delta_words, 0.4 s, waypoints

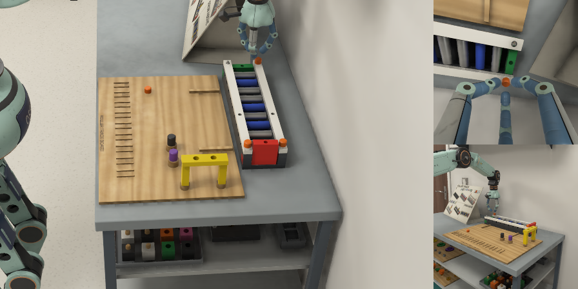R 162 989 1625, 6 100 2, 22 -4 97, 22, tips 0 -18 146, 17 10 146, -17 9 146. Base. Camera 1951, 4 63 78, 100 -6 0

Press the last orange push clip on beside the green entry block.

R left 95 near 30 tipnear 1 cw 2 tipleft 1 open 2t500499500i500501501m500500500
